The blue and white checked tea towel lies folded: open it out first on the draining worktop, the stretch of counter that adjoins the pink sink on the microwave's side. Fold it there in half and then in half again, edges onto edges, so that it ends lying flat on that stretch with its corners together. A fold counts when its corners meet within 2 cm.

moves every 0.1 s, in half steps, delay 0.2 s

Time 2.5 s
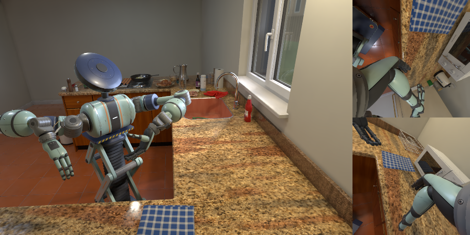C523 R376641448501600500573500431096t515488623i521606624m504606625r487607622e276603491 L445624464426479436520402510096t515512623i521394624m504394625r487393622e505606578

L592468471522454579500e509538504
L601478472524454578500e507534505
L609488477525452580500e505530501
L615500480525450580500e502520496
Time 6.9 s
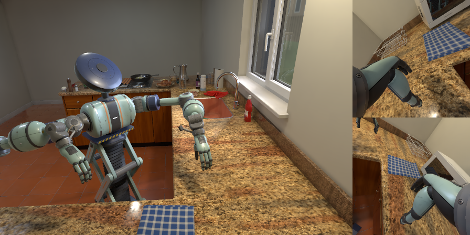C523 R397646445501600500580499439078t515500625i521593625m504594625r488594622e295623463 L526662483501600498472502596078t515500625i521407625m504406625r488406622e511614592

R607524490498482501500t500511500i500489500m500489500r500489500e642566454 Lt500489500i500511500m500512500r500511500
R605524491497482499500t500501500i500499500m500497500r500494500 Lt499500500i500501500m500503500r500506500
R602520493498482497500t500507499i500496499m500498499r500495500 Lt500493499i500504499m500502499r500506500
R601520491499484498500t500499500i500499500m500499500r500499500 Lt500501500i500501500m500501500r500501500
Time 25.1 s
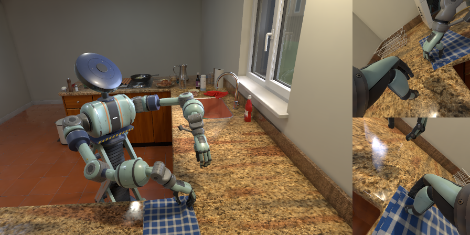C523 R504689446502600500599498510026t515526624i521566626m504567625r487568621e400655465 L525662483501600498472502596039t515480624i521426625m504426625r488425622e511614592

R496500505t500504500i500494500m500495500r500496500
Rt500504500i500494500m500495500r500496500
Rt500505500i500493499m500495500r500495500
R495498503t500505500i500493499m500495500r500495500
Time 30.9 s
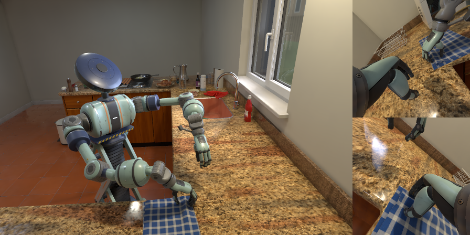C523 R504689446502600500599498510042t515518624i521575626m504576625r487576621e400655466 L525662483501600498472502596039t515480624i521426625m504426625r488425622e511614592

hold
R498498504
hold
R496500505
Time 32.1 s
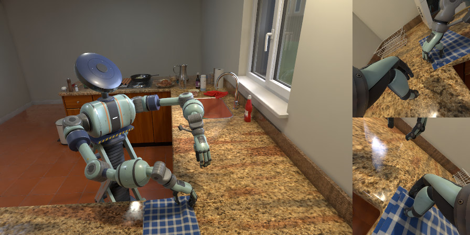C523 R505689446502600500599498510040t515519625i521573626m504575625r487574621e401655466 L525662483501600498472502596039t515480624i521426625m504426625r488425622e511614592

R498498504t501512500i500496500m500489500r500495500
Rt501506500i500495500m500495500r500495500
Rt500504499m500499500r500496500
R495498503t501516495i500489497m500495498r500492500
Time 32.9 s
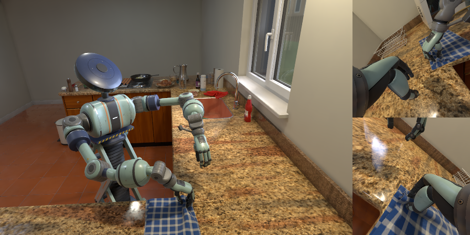C523 R505689446502600500599498510005t516536624i521555625m504557625r487555622e401655466 L525662483501600498472502596039t515480624i521426625m504426625r488425622e511614592

Rt500514495i499490497
Rt500511496i499492497m500496499
Rt500509497i500493498m500497499r501497500
Rt499506498i500494498
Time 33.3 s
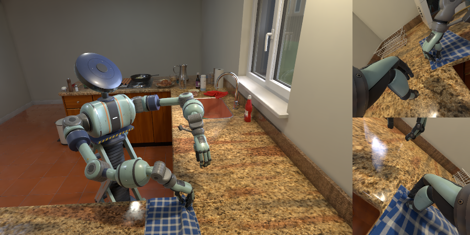C523 R505689446502600500599498510003t516538624i521556625m504556625r487553622e401655466 L525662483501600498472502596039t515480624i521426625m504426625r488425622e511614592

Rt499504499i500496499m500498500
Rt499503499m500499500r500498499
Rt499503499i500497499
Rt499503499
hold
Rt499503500i500498500
Rt499502500
R496500505
Rr500498500
R495502503t499503499
Rt499502499i500499499r500499500
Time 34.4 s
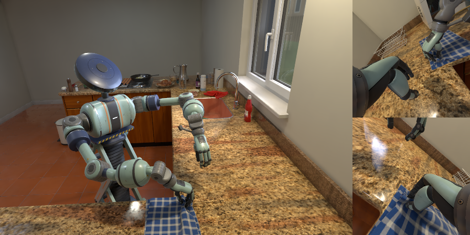C523 R505689446502600500599498510005t516535625i521555626m504555625r487551622e401655466 L525662483501600498472502596039t515480624i521426625m504426625r488425622e511614592

R495500503t499496500i500506500m500507501r500508500
R495498503t499488500i500515500m500513500r500517501
Rt499485500i500518500m500517500r500526501
Rt500486499i500516499m500515499r501518500
Rt500489499i500511499m500509500r501510498
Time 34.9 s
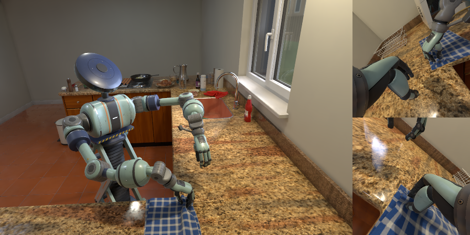C523 R505689446502600500599498510010t515533625i521558626m504558625r487554622e401655466 L525662483501600498472502596039t515480624i521426625m504426625r488425622e511614592

Rt500492499i500505499m500503500
Ri499500500
Rt500498500i500498500
Rt500502501
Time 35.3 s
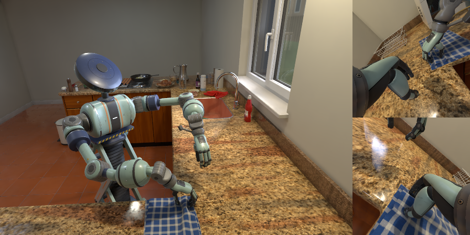C523 R505689446502600500599498510044t515517624i521577625m504575625r488575622e401655466 L525662483501600498472502596039t515480624i521426625m504426625r488425622e511614592

Rt501506500m500499500r500498500
Rt501514498i500495499m500497499r500495500
Rt502522496i499490499m500494499
Rt501517497m500494499r500496500
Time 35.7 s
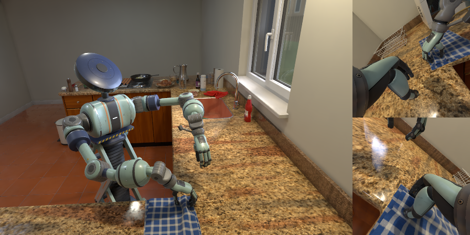C523 R505689446502600500599498510043t515517624i521575625m504574625r488575621e401655466 L525662483501600498472502596039t515480624i521426625m504426625r488425622e511614592

Rt499492502i500504501m500503501r500504500
hold
Rt499485503
hold
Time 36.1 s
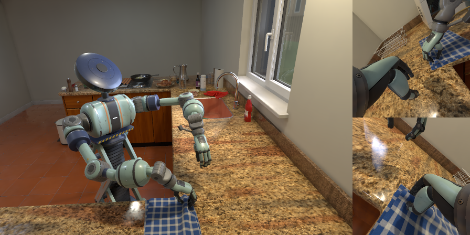C523 R505689446502600500599498510019t516534622i520567624m504569624r488571621e401655466 L525662483501600498472502596039t515480624i521426625m504426625r488425622e511614592

Rt500496500
Rt500497500
hold
hold
hold
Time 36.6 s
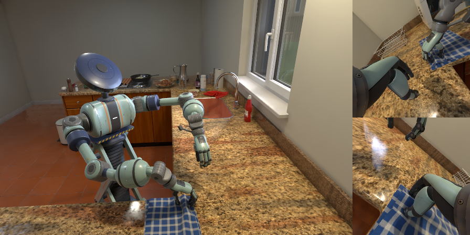C523 R505689446502600500599498510040t515519624i521574625m504574625r488575621e401655466 L525662483501600498472502596039t515480624i521426625m504426625r488425622e511614592

R496476505500504500500t500497500i500502500m500502500r500502500
R491458505500508500500t500501500i500499500m500498500r500499500
R471462505m500499500r500495500
R449482508500502500500t501513498i500493499m500496499r500493500
R448502509t500501500i500499500m500499500r499500500
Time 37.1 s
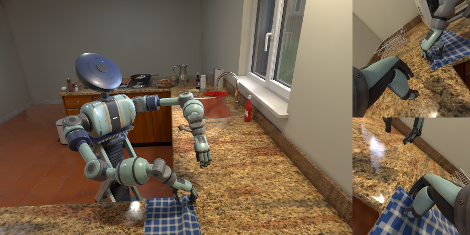C523 R505686446502600500600498508043t515517624i521575625m504575625r488576621e401654465 L525662483501600498472502596039t515480624i521426625m504426625r488425622e511614592

R460514507t500502500i500497500m500497500r500499500
R478524506t500507499i500496500m500497500
R491528505t500499500i500500501m500499500r500499500
R498518504t500503500i500498500m500499500
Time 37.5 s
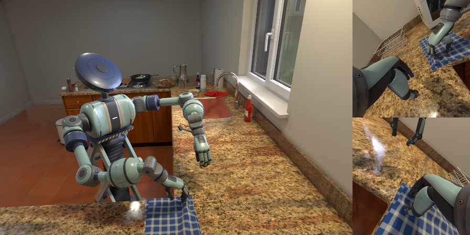C523 R495684447502600500600498506034t515523624i521572625m504572625r487572621e391659461 L525662483501600498472502596039t515480624i521426625m504426625r488425622e511614592

Rt500496501i500502500
R497498502
Ri500501500
hold
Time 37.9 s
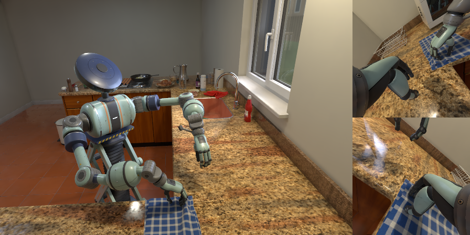C523 R494688447502600500600498506030t515525624i521569625m504570625r487571621e390661461 L525662483501600498472502596039t515480624i521426625m504426625r488425622e511614592

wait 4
R498498504
hold
hold
R497500502t500503500i500497500m500497500r500497500
Rt500505500i500496500m500495500r500495500
Ri500495500
Rt500504500i500495500m500495500r500495500
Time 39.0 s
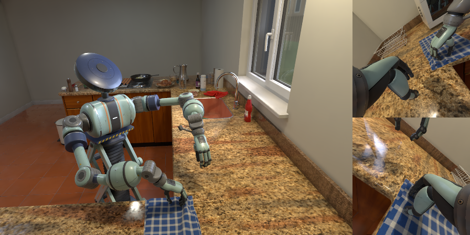C523 R494689447502600500600498506031t515524624i521570625m504569625r487571621e390661461 L525662483501600498472502596039t515480624i521426625m504426625r488425622e511614592

Rt500504500i500495500m500495500r500495500
Rt500504500i500495500m500495500
Rt500504500i500495500m500495500r500495500
Rt500504500i500495500m500495500r500495500
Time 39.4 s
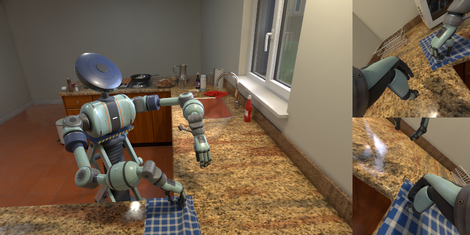C523 R494689447502600500600498506019t515529624i521563625m504562625r487564621e390661461 L525662483501600498472502596039t515480624i521426625m504426625r488425622e511614592

Rt500504500i500495500m500495500r500495500
R498500504t500505500i500494500m500495500r500495500
Rt500505500i500494500m500495500r500495500
Rt500505500i500494500m500495500r500495500
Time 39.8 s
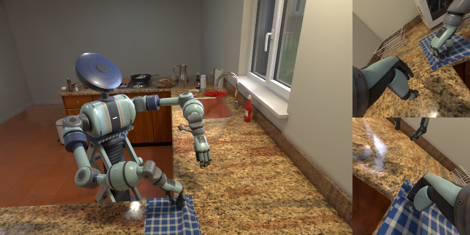C523 R494689447502600500600498506010t515533624i521558626m504557625r487559621e390661461 L525662483501600498472502596039t515480624i521426625m504426625r488425622e511614592

Rt500506500i500493499m500495500r500495500
Rt500507499i500493498m500494499r500495500
R497498502t500508499i500494498m500494499r500495500
Rt501511497i499494498m500496498r500496500
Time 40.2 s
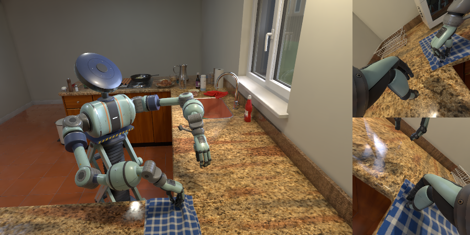C523 R494689447502600500600498506002t515536625i521553626m504553626r487553622e390661461 L525662483501600498472502596039t515480624i521426625m504426625r488425622e511614592

Rt503523491i498488495m501494496
Rt504534484i498481491m501490494
Rt505536482i498479490m501489494
hold
hold
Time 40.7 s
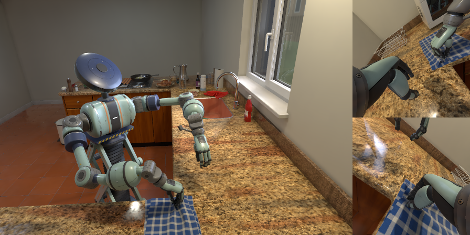C523 R494689447502600500600498506000t514538625i520551626m504550626r487547622e390661461 L525662483501600498472502596039t515480624i521426625m504426625r488425622e511614592

hold
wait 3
R495496503
R483482503
R468470500
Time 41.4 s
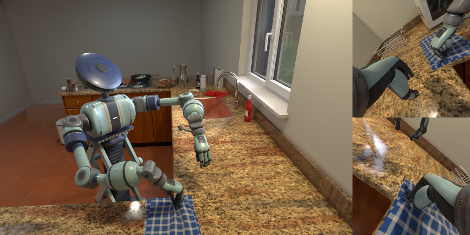C523 R494689447502600500600498506000t515540625i522551626m503548625r487547622e390661461 L525662483501600498472502596039t515480624i521426625m504426625r488425622e511614592

R454474496
R448488497
R448502497
R456510495
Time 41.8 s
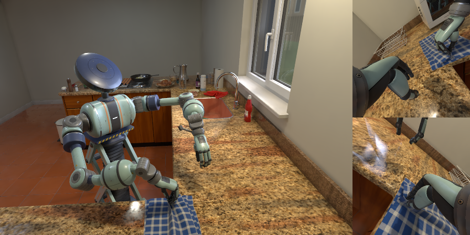C523 R487684447502600500600498506000t515540625i522551626m503548625r487547622e385661459 L525662483501600498472502596039t515480624i521426625m504426625r488425622e511614592

R474508499
R489502501
hold
hold
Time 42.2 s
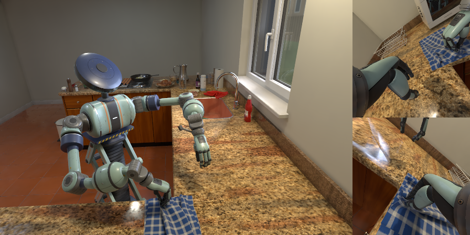C523 R480686446502600500600498506000t515540625i522551626m503548625r487547622e377664457 L525662483501600498472502596039t515480624i521426625m504426625r488425622e511614592

R492506502
R486514503
R488510502
hold
hold
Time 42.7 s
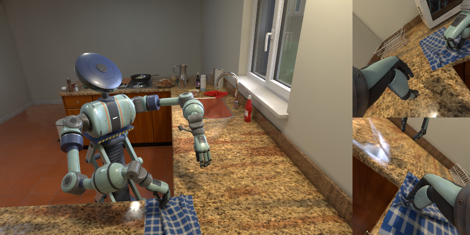C523 R478688446502600500600498506000t515540625i522551626m503548625r487547622e375665457 L525662483501600498472502596039t515480624i521426625m504426625r488425622e511614592

hold
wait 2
R495500503t504530486i497482492m502494497r500502500
R494500501t502513494i499498498m501505499r500508500
R491498500t501492499i499512500m500518501r500518501
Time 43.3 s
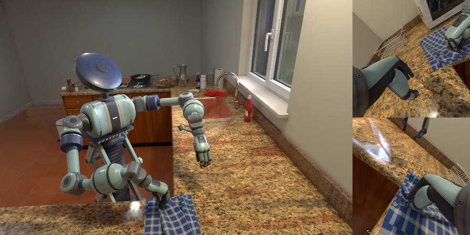C523 R478688446502600500600498506000t515540625i522551626m503548625r487547622e375666457 L525662483501600498472502596039t515480624i521426625m504426625r488425622e511614592

R491498500t500484500i499517500m500515500r499519500
R492496502t501480501i499517500m500514501r500514500
R493492504t500487501i499511499m500508500r500508499
R495484503t500496500i500504499m500505500r501503500
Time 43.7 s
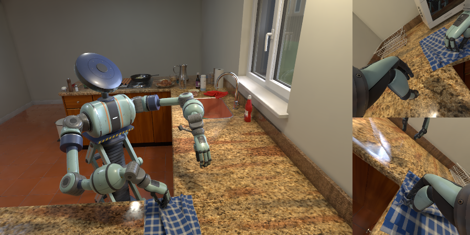C523 R477688445502600500600498506003t515540623i521556626m504558625r487559622e374666456 L525662483501600498472502596039t515480624i521426625m504426625r488425622e511614592

R499474503
R507466505t500501500i500499500
R517466506
R528476505
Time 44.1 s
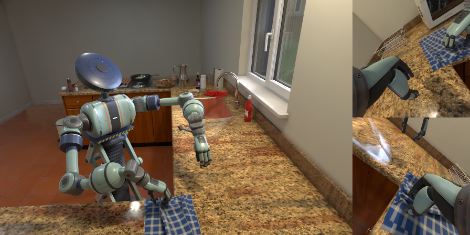C523 R476686445502600500600498506031t515523624i521570625m504569625r487570622e374665456 L525662483501600498472502596039t515480624i521426625m504426625r488425622e511614592

R534490504
R526498506
R515502503
hold
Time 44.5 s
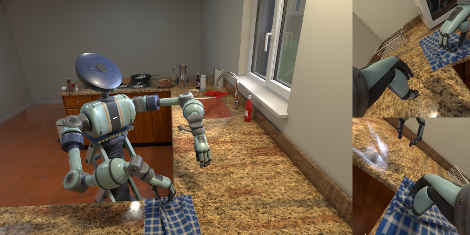C523 R482681446502600500600498506030t515524624i521569625m504569625r488570622e381661457 L525662483501600498472502596039t515480624i521426625m504426625r488425622e511614592

hold
R498498504
hold
hold
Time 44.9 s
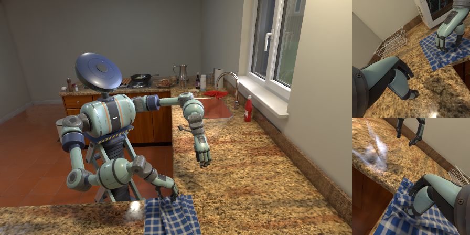C523 R485681446502600500600498506030t515524624i521569625m504569625r488570622e383661457 L525662483501600498472502596039t515480624i521426625m504426625r488425622e511614592

hold
R501500502500494500500
R503502501500486500500
R505504501500476500500
R507506501500472500500
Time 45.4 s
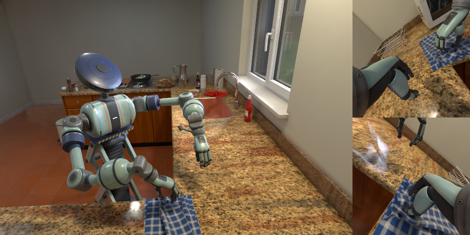C523 R485681446502600500600498508030t515524624i521569625m504569625r488570622e383661457 L525662483501600498472502596039t515480624i521426625m504426625r488425622e511614592

R507510501499476498500
R503516501499480498500
R498522501500488500500
R495522503
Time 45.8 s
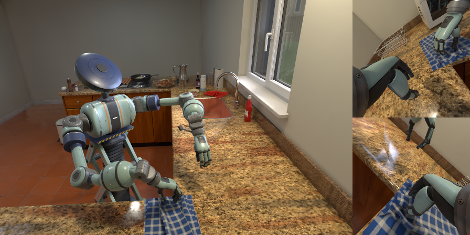C523 R487684446502600500596498528030t515524624i521569625m504569625r488570622e387659458 L525662483501600498472502596039t515480624i521426625m504426625r488425622e511614592

R495516503
hold
hold
hold
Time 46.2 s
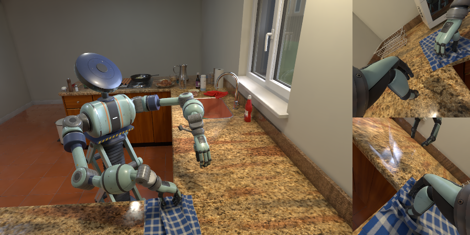C523 R487688446502600500595498531030t515524624i521569625m504569625r488570622e387661459 L525662483501600498472502596039t515480624i521426625m504426625r488425622e511614592

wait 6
R497500502
Rt500502500m500498500r500498500
Rt500505500i500496500m500495500r500495500
Rr500495500
Rt500505500m500495500r500495500
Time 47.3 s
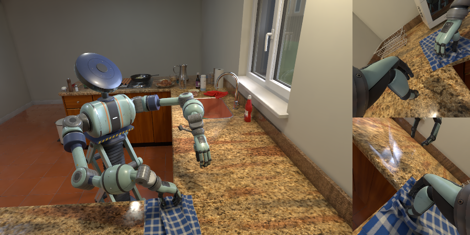C523 R487689446502600500595498531029t515525624i521569625m504569625r488569622e387661459 L525662483501600498472502596039t515480624i521426625m504426625r488425622e511614592

R498500504t500505500i500496500m500495500r500495500
Rm500495500r500495500
Rt500505500i500496500m500495500r500494500
Rt500505500i500496500m500495500r500494500
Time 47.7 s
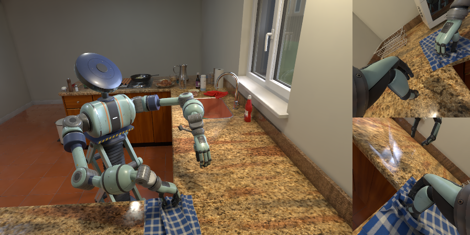C523 R487689446502600500595498531019t515530625i521565625m504563625r488563622e387661459 L525662483501600498472502596039t515480624i521426625m504426625r488425622e511614592

Rt500505500i500496500m500495500r500494500
Rt500506500i500496500m500495500r500494500
Rt500506500i500496500m500495500r500494500
Rt500506500i500496500m500495500r500494500
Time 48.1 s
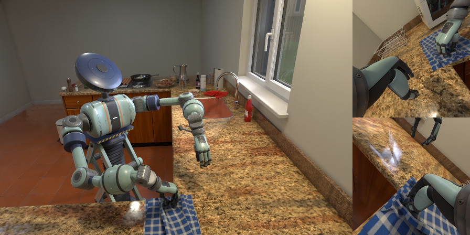C523 R487689446502600500595498531009t515535625i521560625m504557625r488556622e387661459 L525662483501600498472502596039t515480624i521426625m504426625r488425622e511614592

Rt500506500i500496500m500495500r500494499
R497500502t500508499i500495500m500494500
Ri500494500m500494499
R497500502t500504498i500493499
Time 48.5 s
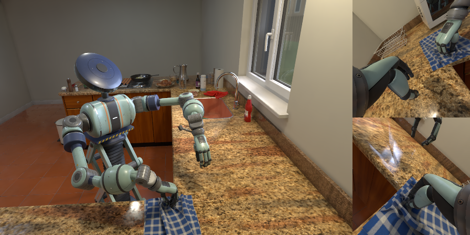C523 R487689446502600500595498531001t515539626i521556626m504552626r487549622e387661459 L525662483501600498472502596039t515480624i521426625m504426625r488425622e511614592

Rt500504498i500492498m501498498
R497500502t501512497m501495498
Rt502525491i499488495m501492496
R495498503t504537484i498482491m501488494
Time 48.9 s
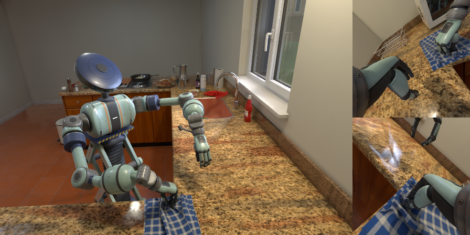C523 R487689446502600500595498531000t515537626i521552626m504550626r488547621e387661459 L525662483501600498472502596039t515480624i521426625m504426625r488425622e511614592

Rt504539481i498480490m501487493
hold
hold
hold
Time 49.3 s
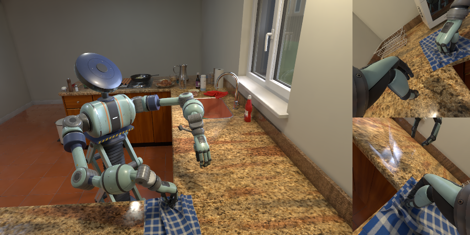C523 R487689446502600500595498531000t515539626i521553626m506551627r488547621e387661459 L525662483501600498472502596039t515480624i521426625m504426625r488425622e511614592

hold
R483482494501504497500
R467464482502508496500
R458454478501510495500
R456452479501512495500
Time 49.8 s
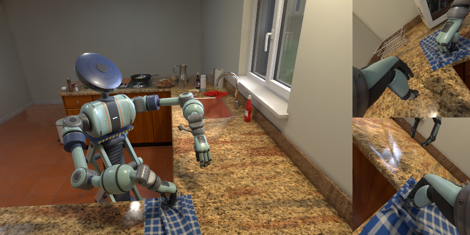C523 R486687445503600500595497530000t516539626i521553626m509551627r488547621e385661459 L526662483501600498472502596039t515480624i521426625m504426625r488425622e511614592

R459454480501512497500
R465460483501508497500
R479474491501504497500
R492492498
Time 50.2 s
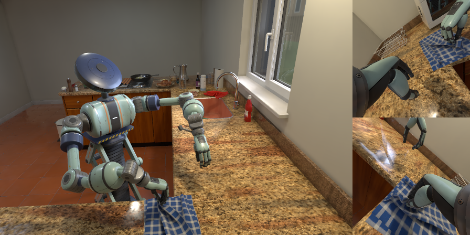C523 R478679440506600501597494523000t516539626i521553626m508551627r488547621e377660455 L525662483501600498472502596039t515480624i521426625m504426625r488425622e511614592

hold
hold
hold
hold
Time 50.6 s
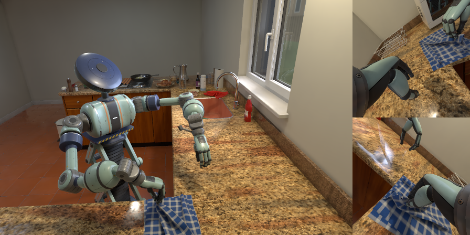C523 R475675438507600501598493520000t516539626i521553626m508551627r488547621e375659454 L525662483501600498472502596039t515480624i521426625m504426625r488425622e511614592

hold
R498498504
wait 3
R487496498500502496500 L488504486500490500500t500497500i500503500m500502500r500503500
R477494492502504492500 L477510472500478500500t501493499m500501500
R469492486502506487500 L469512458500472500500t500498500i500501500r500501500
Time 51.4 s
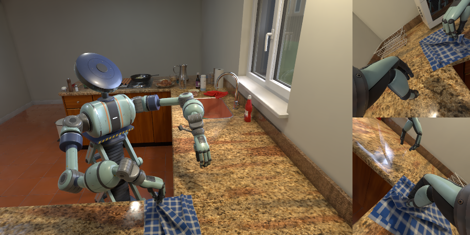C523 R475675438507600501598493520000t516539626i521553626m508551627r488547621e375659454 L525662483501600498471502596039t515480624i521426625m504426625r488425622e511614592

R465494483502506487500 L466514453500468500500t500496500i500502500m500501500r500501500
R467492482502506487500 L465516451500466500500t500502500i500501500
R468492484502506487500 L466516453500466500500i500501500e461506416
R468494484503506485500 L466518453500466500500t500502500e455508413
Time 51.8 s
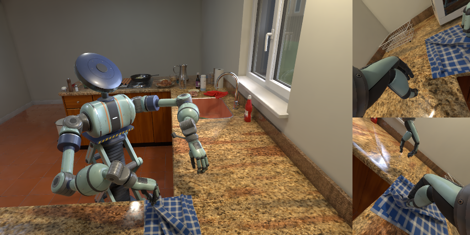C523 R469674434516599502597484516000t516539626i521553626m508551627r488547621e367662453 L519665473501600498450502587033t515476624i521429625m504428625r488428622e508613582

R466494485503506485500 L466516453499466498500i500499500
R466494485502506487500 L463520452499466498500
R469492486502506487500 L463524452500466500500
R472494488501504490500 L465532451500468500500
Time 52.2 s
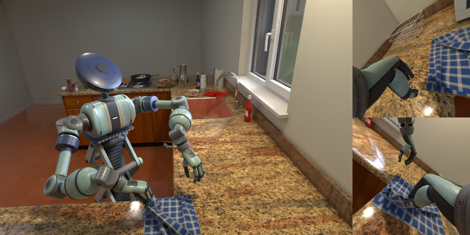C523 R463673431526597503596474511000t516539626i520552626m508551627r488547621e357666453 L514669463501600498432502573034t515478624i521429625m504428625r488428622e500613567

R478496490501504493500 L465538451500470500500
R485496495501502495500 L469540462500478500500e427560424
R494498501501500497500 L477534476499486498500e441562441
L489522493
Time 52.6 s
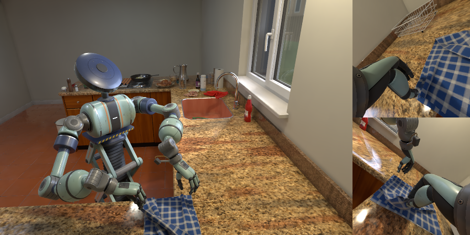C523 R457672427533594502594467507000t516539626i520552626m508551627r488547621e350668453 L506677450502600499415502552034t515478624i521428625m504428625r488428622e487618550

L495506503500498500500
L497498506
hold
hold
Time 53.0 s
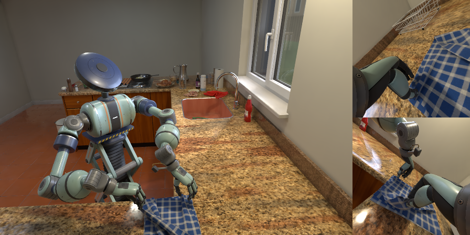C523 R457672427534594503594466508000t516539626i520552626m508551627r488547621e350668454 L504681447502600500412502548034t515478624i521428625m504428625r488428622e481624545

hold
L499498505
L500498504
hold
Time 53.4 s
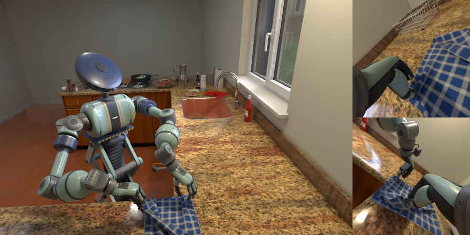C523 R457672427534594503594466508000t516539626i520552626m508551627r488547621e350668454 L504681447502600499412502548034t515478624i521428625m504428625r488428622e481624545

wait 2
R497498502
hold
L494504506500498500500
Re521502500 L493518504500496500500e472538479
L493528504500494500500e469548481
